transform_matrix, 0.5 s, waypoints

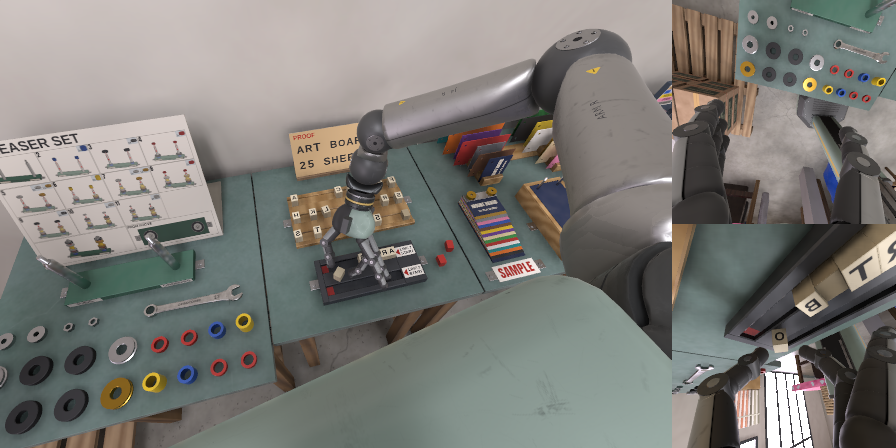R 398 -162 878, -42 41 -81, -76 -64 7, 35, tips 0 -27 145, 23 99 133, 0 25 147, -23 103 129. L 347 444 1177, 0 0 -100, 0 -100 0, 126, tips 0 76 145, 23 -74 147, 0 -74 147, -23 -74 147. Base. Head -23 56. Camera 119 -27 1508, 51 -22 -83, -39 -92 0
right matrix: 0.492 -0.763 -0.419 0.398 -0.647 -0.642 0.410 -0.162 -0.582 0.069 -0.810 0.878; gripper: 0.035; thumb: 0.000 -0.027 0.145; index: 0.023 0.099 0.133; middle: 0.000 0.025 0.147; ring: -0.023 0.103 0.129
left matrix: 1.000 -0.002 -0.003 0.347 -0.002 -1.000 -0.002 0.444 -0.003 0.002 -1.000 1.177; gripper: 0.126; thumb: 0.000 0.076 0.145; index: 0.023 -0.074 0.147; middle: 0.000 -0.074 0.147; ring: -0.023 -0.074 0.147
base: 0.000 0.000 0.000
head: -0.402 0.978

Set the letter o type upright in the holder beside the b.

right matrix: 0.492 -0.765 -0.416 0.399 -0.650 -0.640 0.410 -0.162 -0.580 0.068 -0.812 0.863; gripper: 0.018; thumb: 0.000 -0.018 0.145; index: 0.023 0.103 0.129; middle: 0.000 0.016 0.147
left matrix: 1.000 -0.002 -0.002 0.347 -0.002 -1.000 -0.002 0.444 -0.002 0.002 -1.000 1.177
head: -0.400 0.977
